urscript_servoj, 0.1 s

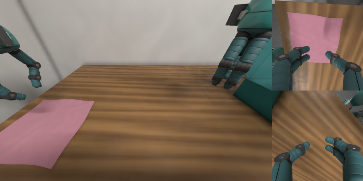R joints 69 66 -52 119 87 -96 -67, 394 -217 955, 0 1 -100, -68 73 0, 38, tips 0 -28 146, 12 27 146, -12 27 147. L joints 67 78 -60 117 -92 85 54, 394 288 923, -1 0 -100, 100 0 -1, 38, tips 0 28 145, 12 -27 146, -12 -27 147. Torso joints 482. Base. Head 0 35. Camera 196 0 1054, 82 0 -57, 0 -100 0
servoj([1.2040, 1.1571, -0.9158, 2.0775, 1.5242, -1.6682, -1.1712]) # right
rq_move(178) # right
set_thumb([0.000, -0.028, 0.146]) # right
set_index([0.012, 0.027, 0.146]) # right
set_middle([-0.012, 0.027, 0.147]) # right
servoj([1.1722, 1.3595, -1.0516, 2.0490, -1.6015, 1.4814, 0.9512]) # left
rq_move(178) # left
set_thumb([0.000, 0.028, 0.145]) # left
set_index([0.012, -0.027, 0.146]) # left
set_middle([-0.012, -0.027, 0.147]) # left
set_torso([0.482])
set_base([0.000, 0.000, 0.0000])
set_head([-0.0023, 0.6107])

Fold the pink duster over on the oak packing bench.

servoj([1.2512, 1.0450, -0.9480, 2.0526, 1.4994, -1.6937, -1.1618]) # right
servoj([1.1605, 1.3735, -1.0504, 2.0482, -1.6014, 1.4724, 0.9350]) # left
rq_move(177) # left
set_middle([-0.012, -0.028, 0.146]) # left
